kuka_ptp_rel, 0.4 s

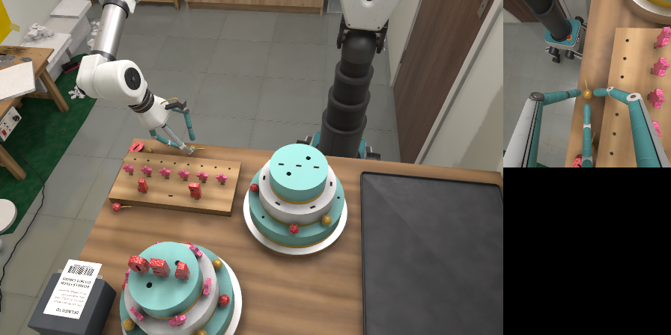R joints 85 73 -105 80 -71 83 -161, 434 -417 856, -25 26 -93, 92 -24 -31, 30, tips 0 -21 199, 18 11 200, -19 11 200. Torso joints 373. Base. Camera 1039 -29 1638, -58 -20 -79, -27 96 -4

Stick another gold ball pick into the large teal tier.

PTP_REL {A1 -1.30, A2 -0.26, A3 -0.13, A4 0.25, A5 -0.09, A6 -1.52, A7 0.12}
GRIP(29.4)
